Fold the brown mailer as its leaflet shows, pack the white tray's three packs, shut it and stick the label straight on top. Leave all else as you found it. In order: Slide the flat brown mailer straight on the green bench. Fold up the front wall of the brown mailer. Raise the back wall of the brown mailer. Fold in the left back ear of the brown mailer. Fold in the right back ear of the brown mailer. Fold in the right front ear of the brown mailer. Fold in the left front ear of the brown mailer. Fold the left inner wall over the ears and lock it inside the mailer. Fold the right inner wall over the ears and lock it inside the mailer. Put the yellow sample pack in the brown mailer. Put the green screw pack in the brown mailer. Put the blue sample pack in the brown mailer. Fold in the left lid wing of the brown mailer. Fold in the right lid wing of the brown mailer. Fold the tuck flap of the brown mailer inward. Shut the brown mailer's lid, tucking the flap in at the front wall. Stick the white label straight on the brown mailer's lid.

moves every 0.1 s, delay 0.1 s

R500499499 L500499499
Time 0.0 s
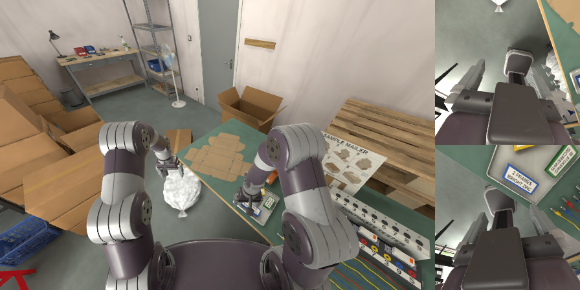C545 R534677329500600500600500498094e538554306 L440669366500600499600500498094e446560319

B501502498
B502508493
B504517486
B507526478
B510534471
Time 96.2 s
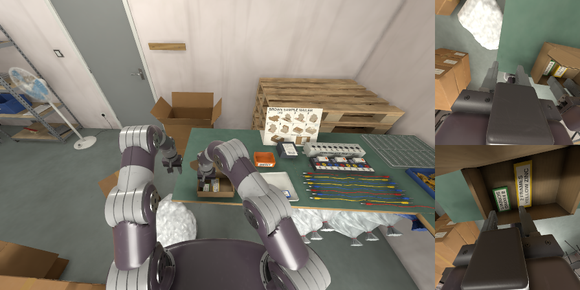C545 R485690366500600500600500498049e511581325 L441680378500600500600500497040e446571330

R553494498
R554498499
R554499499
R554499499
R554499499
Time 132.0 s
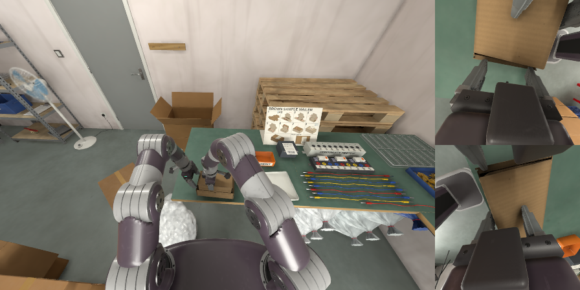C545 R492687365501600510513490599059e512575324 L469695374532595495490499401084e451583336

R503506479488500501500
R503509484489500501500
R502512489493500501500
hold
R501504498
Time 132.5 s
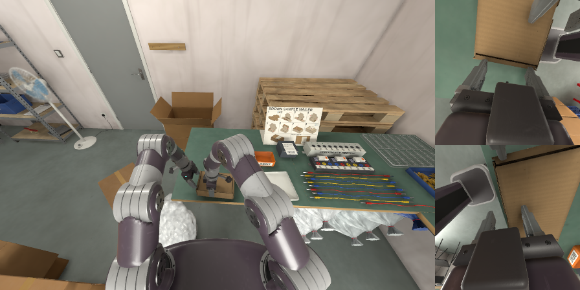C545 R492691357499600496512504599058e512577325 L469695374532595495490498401084e451583336

R501501499
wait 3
R500502500
R500504500
hold
hold
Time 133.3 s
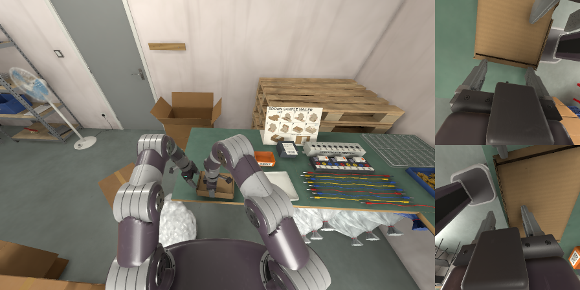C545 R493692356499600496512505599058e512578326 L469695374532595495490499401084e451583336

R507483500 L495494500502500501510
R515464500 L488481500
R526456505503499500500 L480469501
R536463508506499500500 L473465500
R544476515509499500500 L467466501
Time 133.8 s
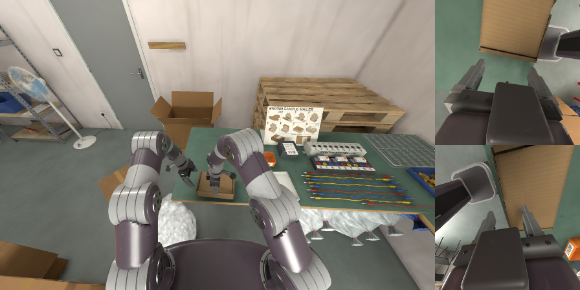C545 R499681356499600497512503599058e518568320 L465688373531595497490500401094e448578331

R550488522512499499500 L466470502
R553494527513498499500 L477482502
R553495528513498499500 L492493501
R553496526514499499500 L500499500
R553495525514499499500
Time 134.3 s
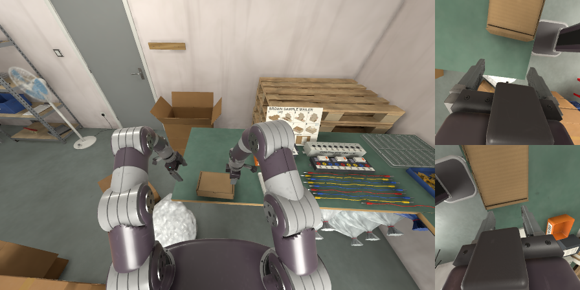C545 R521674367499599515510486598058e534561320 L452676375531595497490500401094e442571328

R550495523513499499500
R545495522512499499500
R539495520511499499500 L500499499
R535495517509499498500
R531496514507499499500
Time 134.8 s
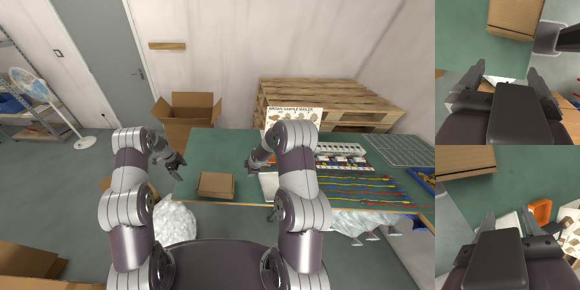C545 R547673380500593537507463592058e547561321 L452676375531595497490500401094e441571328

R530497512507499500500
R534497514509498501500e519530471
R542496520510498501500e524531472
R559492524513499499500e527538466 Le500502502
R574487526516499497500
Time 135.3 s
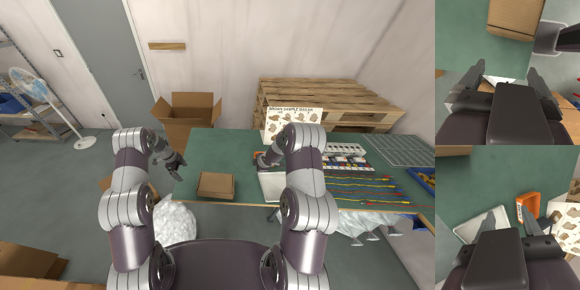C545 R560673387500587549505451587058e555565321 L452676375531595497490500401094e441571328

R576494523515499497500e535537483
R562498522512500498500
R551498523509500499500
R546500521506500499500
R543500518504500499500
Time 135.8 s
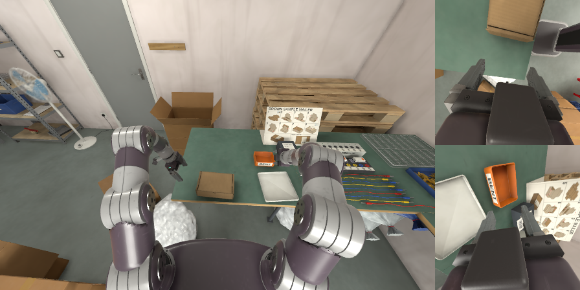C545 R592670401502574567502433574058e570580316 L451677375531595497490500401094e440571329

R541501517
R542502516
R542503516
R534503514
R518501507e510514505
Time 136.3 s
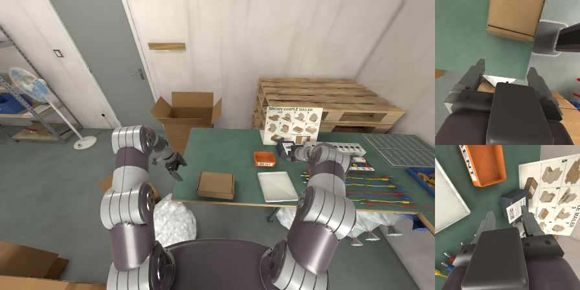C545 R615671410502572569502431572058e584589322 L451677375531595497490500401094e441571329

Re502506502
Re500502501
Re500501501
Re500502502
Re500502501
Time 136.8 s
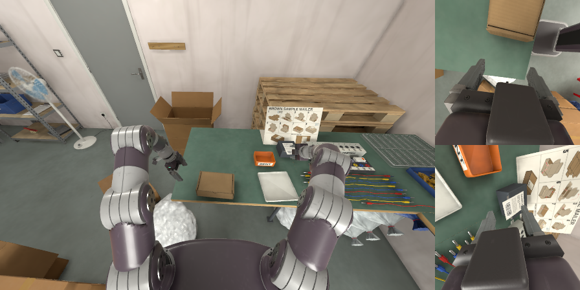C545 R620671412502572569502431572058e587591323 L452676375531595497490500401094e441571329

Re500502501
Re500502501
Re500501501
Re501501501
hold
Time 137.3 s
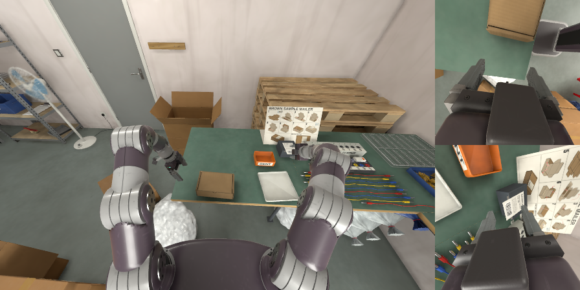C545 R620671412502572569502431572058e587591323 L451676375531595497490500401094e441571328

hold
hold
B505493500
B514482500
B522472500
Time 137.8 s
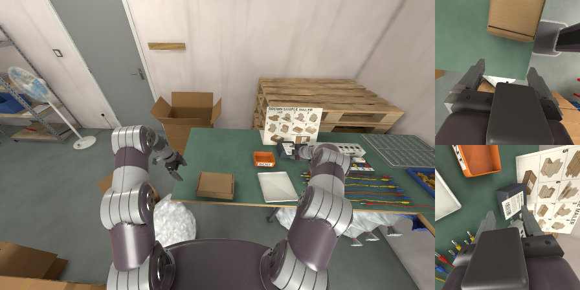C545 R621670412503572570501430572058e588592323 L452676376532595497490500401094e442571329

B523469500
B519475500
B509488500
hold
hold
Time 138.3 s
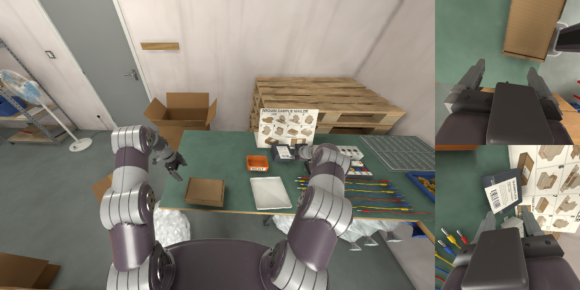C545 R618673410502572569502431572058e583591320 L450676374530595496490499401094e437571326

hold
hold
hold
hold
hold
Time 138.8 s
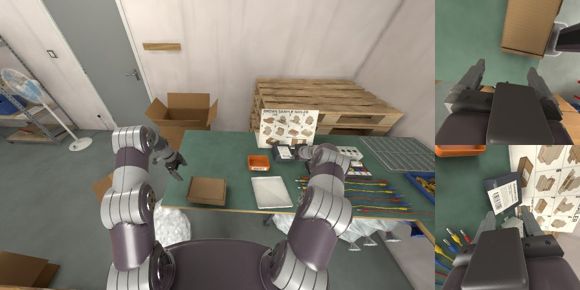C545 R620672412502572569502431572058e586592322 L451676375531595497490500401094e440571328

hold
hold
hold
R499515503
R498530507
